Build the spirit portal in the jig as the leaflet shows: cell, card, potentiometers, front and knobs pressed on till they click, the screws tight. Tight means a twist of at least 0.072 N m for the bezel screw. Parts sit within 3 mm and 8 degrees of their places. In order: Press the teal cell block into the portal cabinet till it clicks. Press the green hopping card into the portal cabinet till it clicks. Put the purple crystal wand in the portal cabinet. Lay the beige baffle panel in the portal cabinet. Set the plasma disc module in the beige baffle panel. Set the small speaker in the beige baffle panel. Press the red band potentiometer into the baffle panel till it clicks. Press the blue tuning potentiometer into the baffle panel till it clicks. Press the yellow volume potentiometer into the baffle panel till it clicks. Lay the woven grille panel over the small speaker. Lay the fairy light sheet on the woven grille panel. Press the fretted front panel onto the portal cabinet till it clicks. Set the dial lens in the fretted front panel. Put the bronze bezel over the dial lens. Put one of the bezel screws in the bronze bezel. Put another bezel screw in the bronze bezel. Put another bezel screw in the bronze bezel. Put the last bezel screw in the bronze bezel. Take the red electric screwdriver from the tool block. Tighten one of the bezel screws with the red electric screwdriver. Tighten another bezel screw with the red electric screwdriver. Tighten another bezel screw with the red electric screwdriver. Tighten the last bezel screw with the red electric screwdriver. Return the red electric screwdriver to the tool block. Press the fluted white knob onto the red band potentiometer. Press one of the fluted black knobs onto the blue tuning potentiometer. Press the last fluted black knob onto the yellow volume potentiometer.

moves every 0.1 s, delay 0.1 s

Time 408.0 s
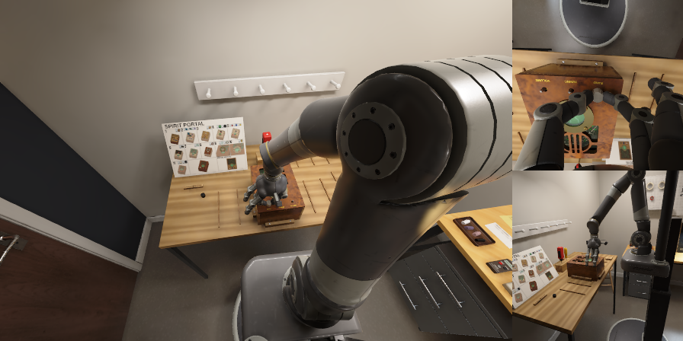C550 R510667342499600499401499484013t500481674i530595676m500517677r470594676e531526278 E495550

hold
hold
R500501500
R500504500
R500505500
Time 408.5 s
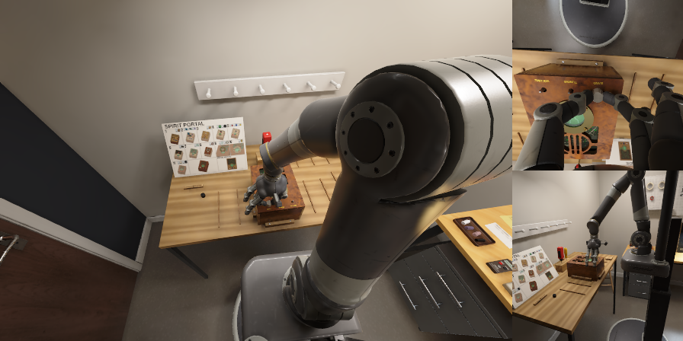C550 R510668342499600499401499484013t500481674i530595676m500517677r470594676e531526279 E495550

R500505500
R500507500
R500509500
R500511500
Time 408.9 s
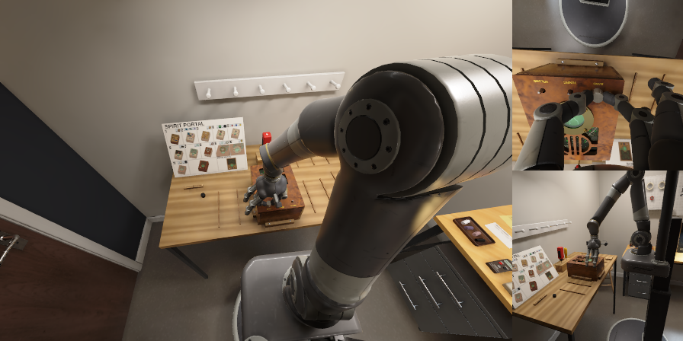C550 R510668342499600499401498484013t500481674i530595676m500517677r470594676e530526280 E495550

R500511500
R500511500
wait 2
R500507500
R500503500
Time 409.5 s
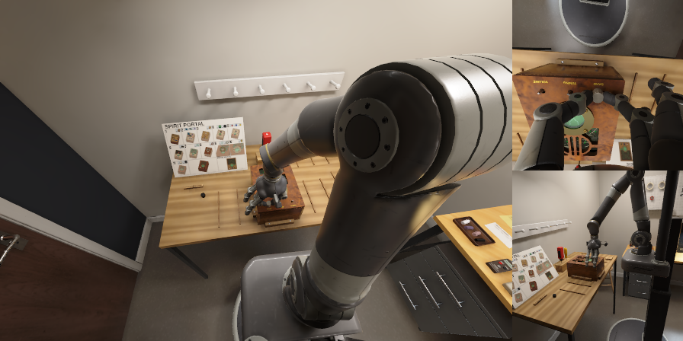C550 R510669343499600499401499484012t500481674i530595676m500517676r470594676e530526281 E495550

R500500500
R500497500
R500497500
hold
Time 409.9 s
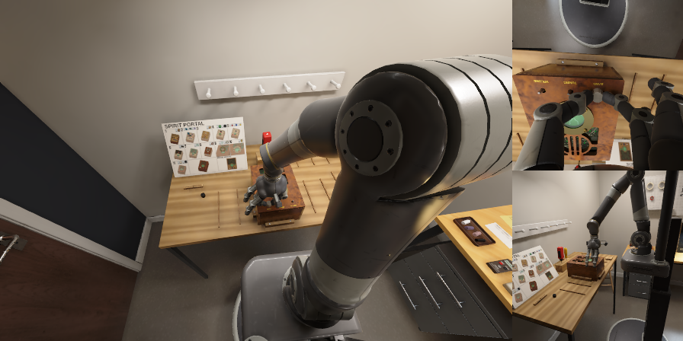C550 R510668342499600499401498484012t500481674i530595676m500517677r470594676e531526279 E495550

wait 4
R500500500t500520491m500470485
Rt500501500m500499500
R500495500t500498500m500501500
R500488500t500497500m500502500
R500483500
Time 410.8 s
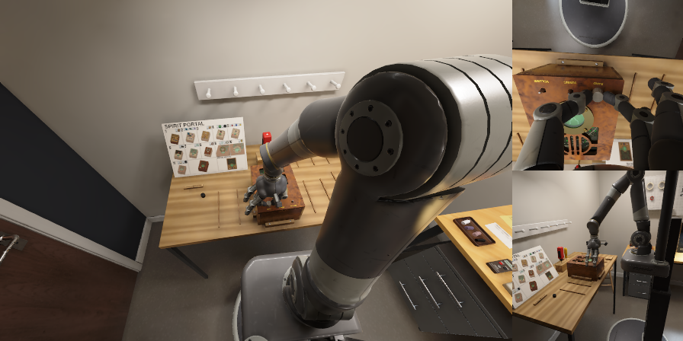C550 R510667342499600499401498484017t500479675i530595676m500519678r470594676e531526278 E495550

R500484499i500504498m500502500r500504498
R500491500t500498500i500515492m500503500r500517491
Rt500497501i500520489r500520489
Ri500520488m500503501r500517490
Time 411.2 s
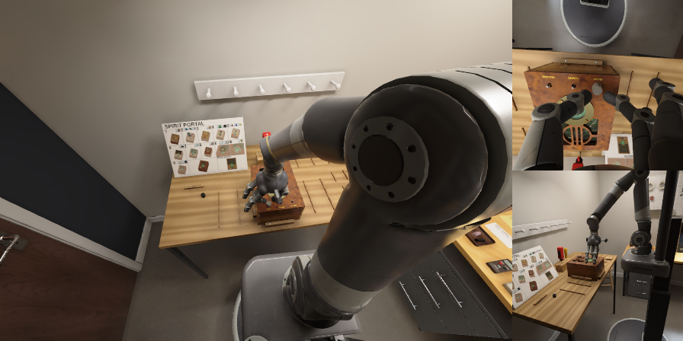C550 R510661342499600499401499484020t500477675i530599674m500521677r470599674e531525273 E495550

Ri500515489r500515489
Ri500510492r500511492
Rt500499500i500506494r500508493
Ri500504496
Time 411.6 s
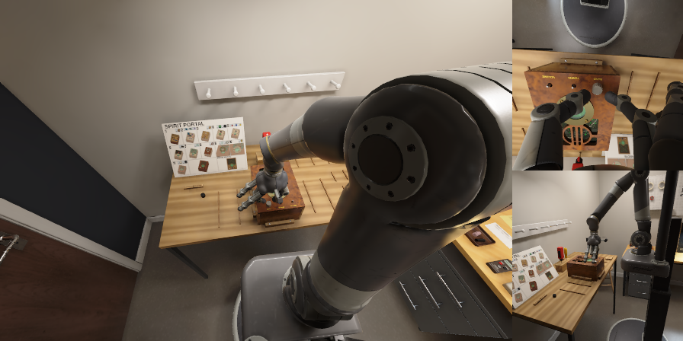C550 R510661342499600499401499484024t500475676i530620661m500523678r470620660e531525273 E495550

Rr500501499
Rr500505496
Rr500505496
hold
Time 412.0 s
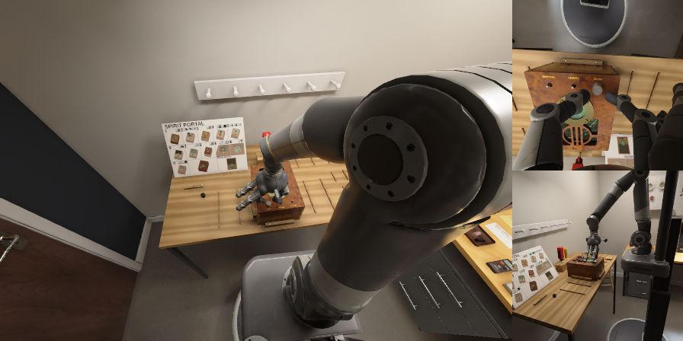C550 R510661342499600499401499484025t500475676i530624657m500523678r470622660e531525273 E495550

hold
R492501503500499500500t500495500m500505500
R483502507500498500500
R478503509500498500500
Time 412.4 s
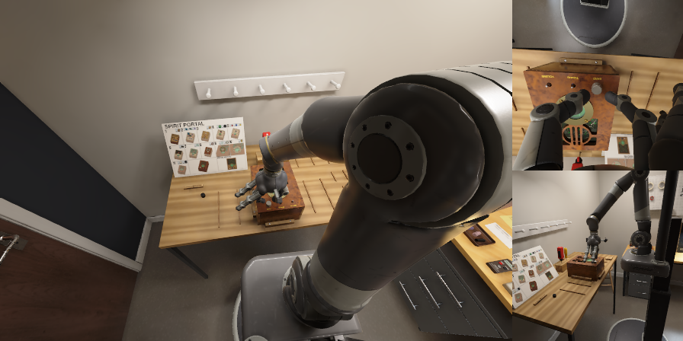C550 R508661343499600499401498484027t500474676i530624657m500524678r470624658e530525274 E495550

R476504509500498500500
R473504510501498500500
R469505511501497501500t500499500
R462507513500496501500
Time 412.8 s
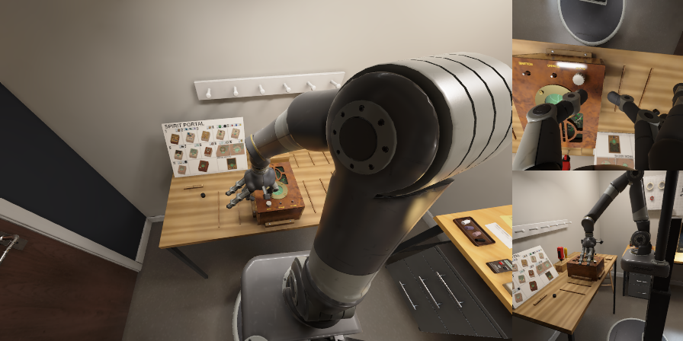C550 R498663347499600499402499481035t500470676i530624657m500528678r470623658e529526282 E495550

R457508516500496501500
R451510519500496501500
R448513520500495501500
R446516520501495501500
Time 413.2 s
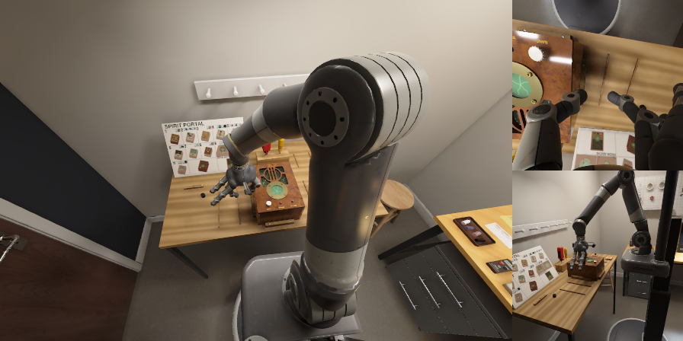C550 R479667353499600498403498475035t500469676i530624657m500528678r470623658e523531296 E495550

R446517521501495501500
R447519520501495501500
R449521520501495501500
R451523519501496502500e468528526
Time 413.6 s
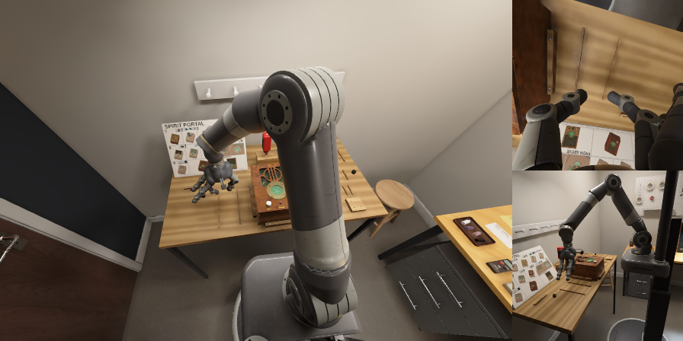C550 R455674362499600498405498467035t500469676i530624657m500528678r470623658e512541312 E495550

R454523517501496502500
R461522515501496501500
R468522513501497501500
R476521510501498501500
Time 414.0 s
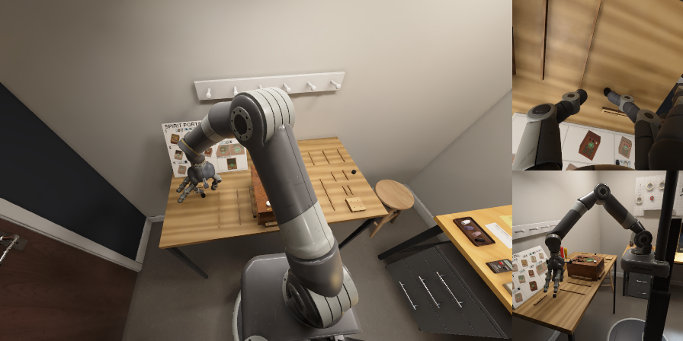C550 R435685369498600498408498462035t500469676i530624657m500528678r470623658e498554323 E495550

R484520507501498501500
R492516504
R497512502
R499506501
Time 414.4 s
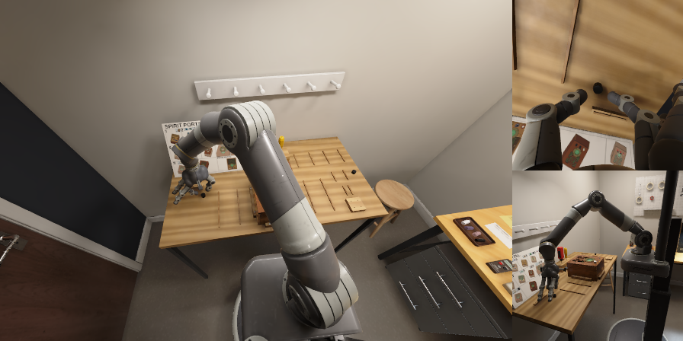C550 R427693372498600498409497459035t500469676i530624657m500528678r470623658e491563328 E495550

hold
hold
hold
hold
hold
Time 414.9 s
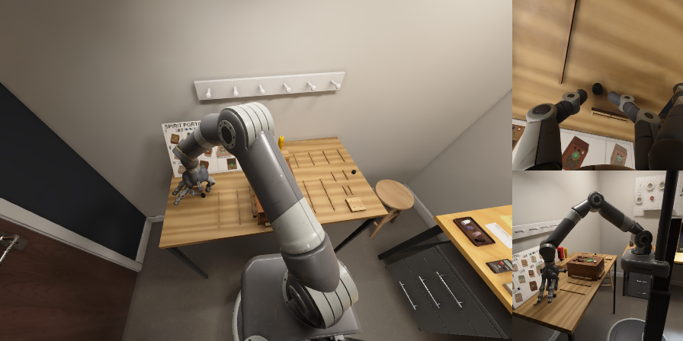C550 R427695373497600499409497459035t500469676i530624657m500528678r470623658e491564328 E495550

hold
R500504500
R500509500
R499512500
R499511501
R500510501
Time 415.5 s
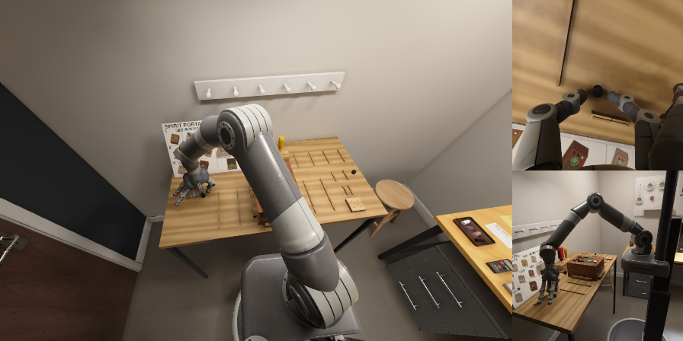C550 R427698373497600499409497459035t500469676i530624657m500528678r470623658e490566329 E495550

R501509500
hold
R500501500
hold
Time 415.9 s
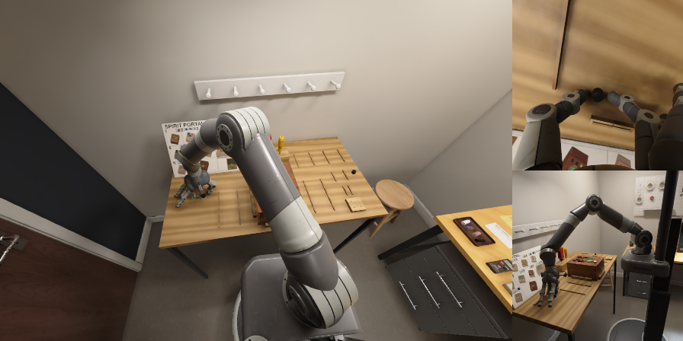C550 R427702373497600499409497459035t500469676i530624657m500528678r470623658e489567330 E495550

R500500500
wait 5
Rt500508500m500491500
Rt500512500m500488500
Rm500488500
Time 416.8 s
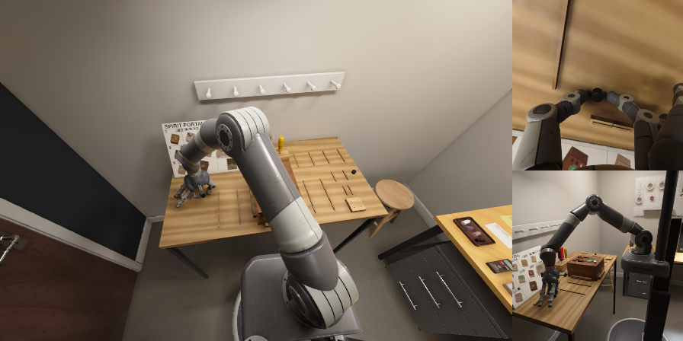C550 R426702373497600499409497459029t500472676i530624657m500525678r470623658e489568330 E495550

Rt500507500m500494500
Rt500501500m500498499
Rt500514494i500498503m500476489r500499501
Rt500528486i500495504m500457474r500496504
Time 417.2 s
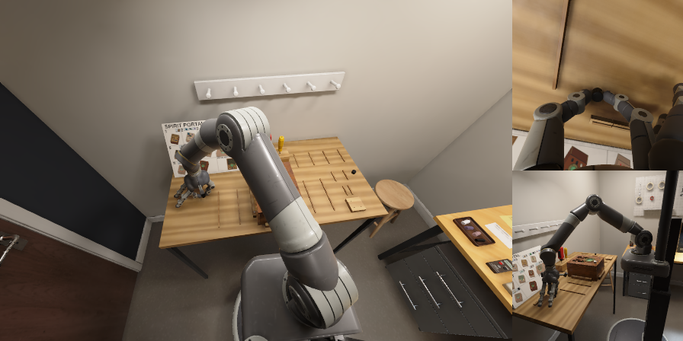C550 R426702373497600499409497459018t500478676i530624657m500519679r470623658e489567330 E495550

Rt500537479i500493506m500447463r500492507
Rt500537479i500492506m500447462r500491507
Rt500537479i500492506m500446461r500492506
Ri500492506r500492506
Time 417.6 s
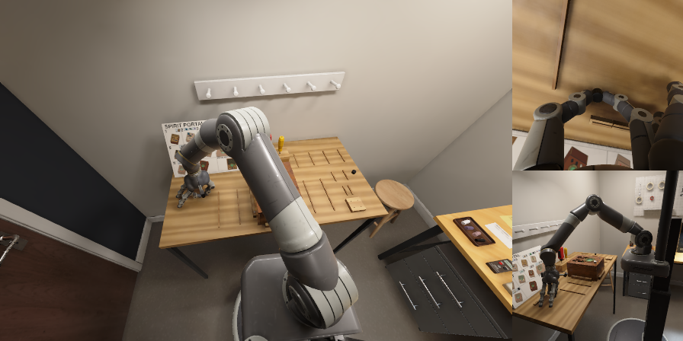C550 R426702373497600499409497459013t500481675i530617663m500517677r470615665e489568330 E495550

Ri500492505r500492505
Ri500492505r500493505
Ri500492505r500497502
Ri500492505r500496502
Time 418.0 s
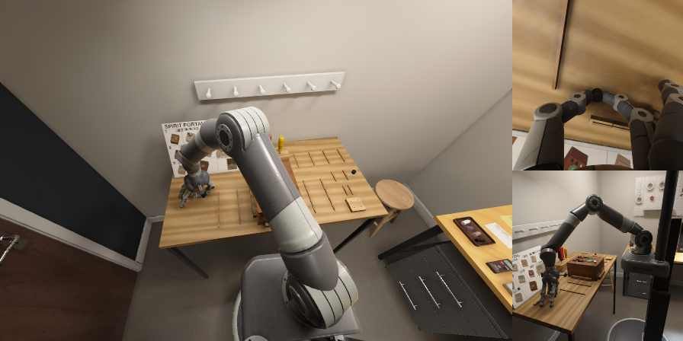C550 R426702373497600499409497459013t500481675i530607669m500517677r470607671e489568330 E495550

Ri500492505r500501500
Ri500491504
hold
hold
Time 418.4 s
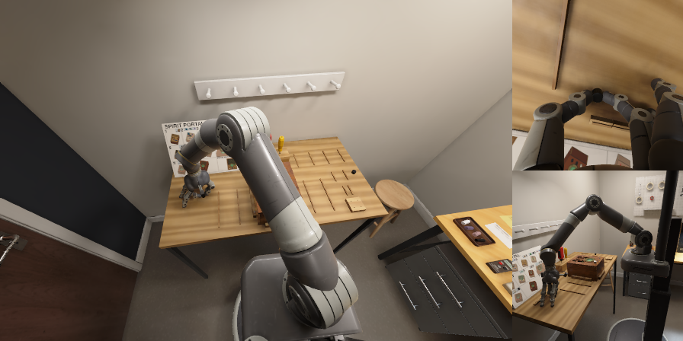C550 R426702373497600499409497459013t500481675i530597675m500517677r470605672e489568330 E495550

R500490500
R500480500
R502469499
R506464498
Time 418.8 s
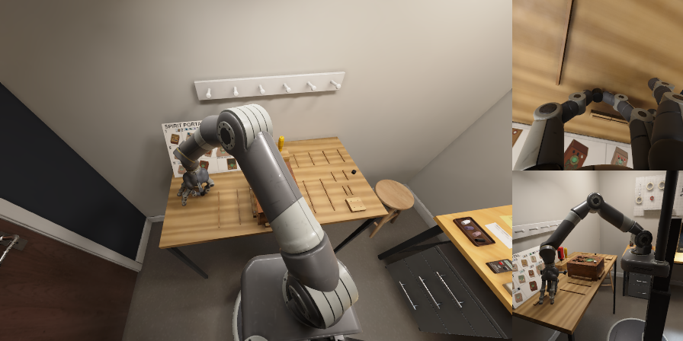C550 R427696373497600499409497459013t500481675i530595676m500517677r470607671e490565329 E495550

R520463494
R536466489
R548471486
R554478484
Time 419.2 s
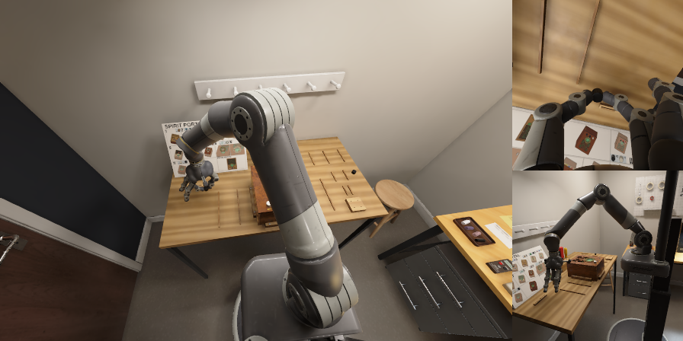C550 R438680370497600500409497459013t500481675i530595676m500517677r470607671e499553322 E495550

R556482482
R557483482
R557484483
R557485483
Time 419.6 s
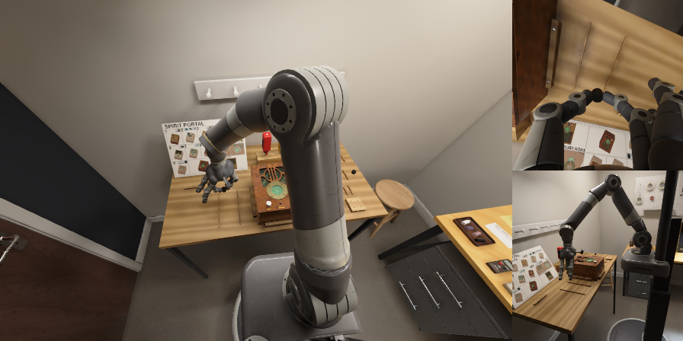C550 R462672362496600500409497459013t500481675i530595676m500517677r470607671e515539311 E495550

R557486482
R558486482
R558486483
R556487483
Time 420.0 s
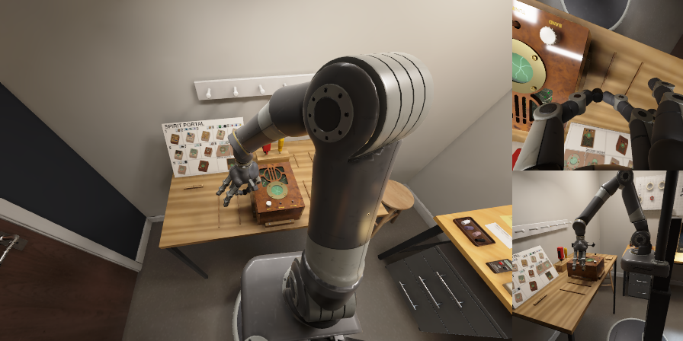C550 R487666355496600500409497459013t500481675i530595676m500517677r470607671e526530295 E495550

R551489484500500499500
R547490486
R544492487
R540496488
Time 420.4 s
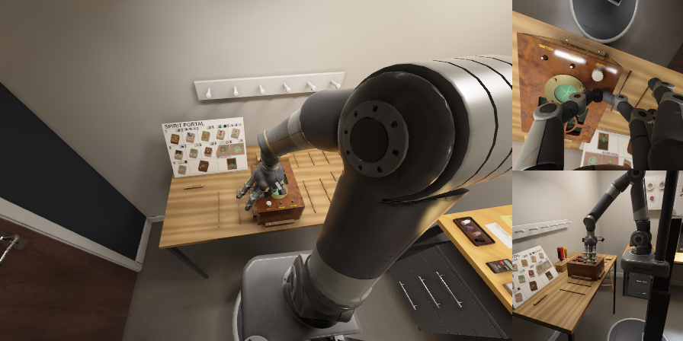C550 R509661348496600500409497459013t500481675i530595676m500517677r470607671e531526279 E495550

R533501490
R525505493
R515509496
R507510498
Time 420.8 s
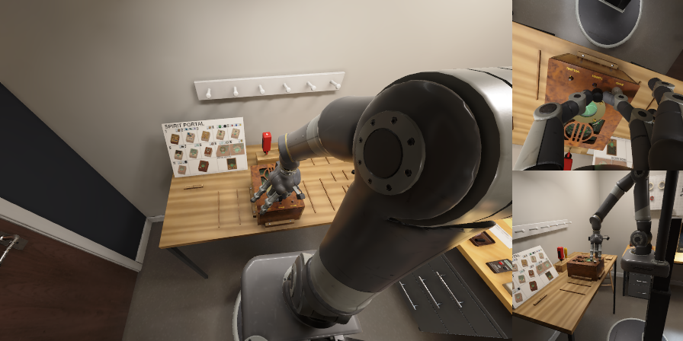C550 R522662344497600500409497459013t500481675i530595676m500517677r470607671e532525273 E495550

R502507499
hold
hold
hold
hold
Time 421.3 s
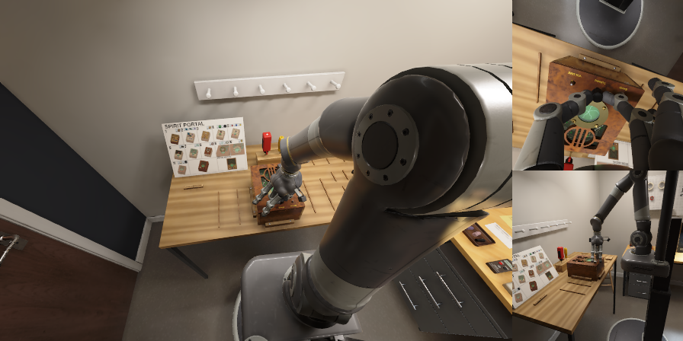C550 R523664344497600500409497459013t500481675i530595676m500517677r470607671e533525275 E495550

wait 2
R499500501501500500500
hold
R500502501501500500500
R500504500
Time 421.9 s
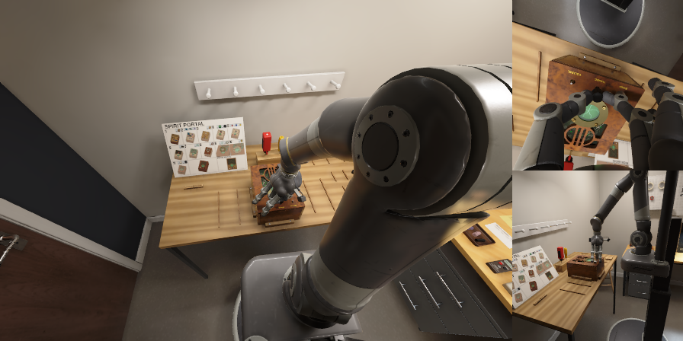C550 R523664344497600501409498459013t500481675i530595676m500517677r470607671e533525274 E495550

R500505500
R500504500
R500504500
R500505500
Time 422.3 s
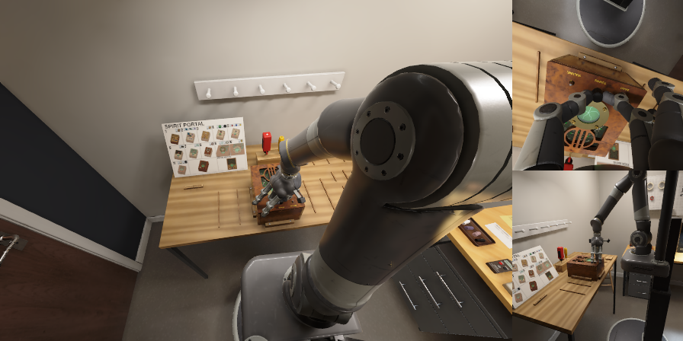C550 R523666344497600501409498459013t500481675i530595676m500517677r470607671e533525276 E495550

hold
hold
hold
R500502500
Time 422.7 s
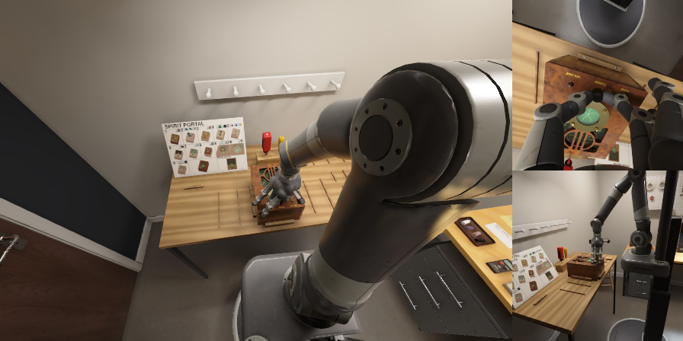C550 R523667344497600501409498459013t500481675i530595676m500517677r470607671e533525277 E495550

R500504500
R500505500
R500505500
R500507500
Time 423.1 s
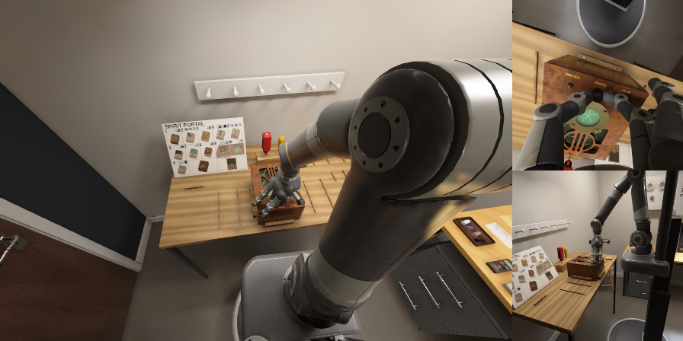C550 R523668344497600501409498459013t500481674i530595676m500517677r470607671e533526278 E495550

R500508500
R500509501
R500511501
hold
